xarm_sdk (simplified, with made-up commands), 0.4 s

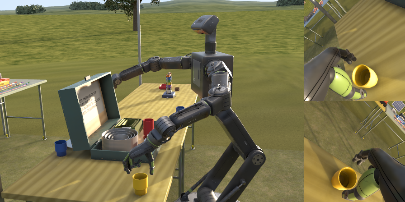R 667 -429 102, 0 0 -100, 95 -32 0, 76, tips 15 1 124, 24 92 125, 6 92 126, -10 41 66, -21 39 59. L 484 604 99, 0 0 -100, -95 32 0, 76, tips 15 -1 124, 24 -92 126, 6 -92 126, -10 -40 66, -21 -39 59. Base. Camera 556 1731 668, -11 -96 -24, -99 11 -2
right.set_servo_cartesian([667.5, -428.9, 101.6, -179.9, 0.1, 71.5])
right.set_gripper_position(675)
right.move_thumb(15.1, 1.1, 124.4)
right.move_index(23.6, 92.2, 125.4)
right.move_middle(6.3, 92.4, 125.5)
right.move_ring(-9.9, 40.5, 66.0)
right.move_little(-21.0, 39.4, 59.4)
left.set_servo_cartesian([484.0, 604.0, 99.4, -179.7, 0.0, -108.6])
left.set_gripper_position(676)
left.move_thumb(14.8, -1.1, 124.4)
left.move_index(23.5, -92.3, 125.5)
left.move_middle(6.4, -92.5, 125.6)
left.move_ring(-9.9, -40.1, 66.1)
left.move_little(-21.1, -39.3, 59.2)
base.move(0.0, 0.0, 0.0)

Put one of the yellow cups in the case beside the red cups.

right.set_servo_cartesian([666.8, -430.5, 100.7, -179.9, 0.0, 71.4])
right.move_thumb(15.2, 1.2, 124.4)
right.move_index(23.5, 92.3, 125.4)
right.move_middle(6.2, 92.6, 125.5)
right.move_ring(-9.9, 40.5, 65.7)
right.move_little(-20.7, 39.4, 59.5)
left.set_servo_cartesian([484.0, 602.2, 100.7, -179.7, 0.0, -108.5])
left.set_gripper_position(673)
left.move_thumb(14.9, -1.2, 124.5)
left.move_index(23.5, -92.6, 125.3)
left.move_middle(6.4, -92.6, 125.6)
left.move_ring(-9.9, -40.1, 66.2)
left.move_little(-21.2, -39.4, 59.1)
base.move(0.0, 0.1, 0.0)
